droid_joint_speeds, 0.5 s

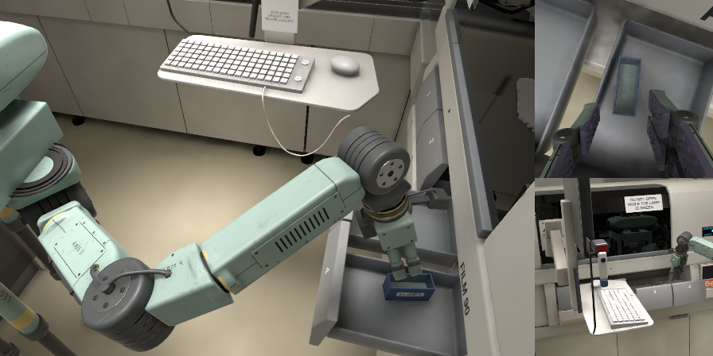R joints 42 105 -73 77 -90 90 22, 879 -11 1003, 37 5 -93, 25 -97 5, 45. Torso joints 585. Camera 718 -386 1568, -13 67 -73, 99 17 -2

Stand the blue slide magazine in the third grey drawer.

[0.00, -0.02, -0.02, -0.02, -0.04, -0.05, 0.20, 0.63, 0.000]
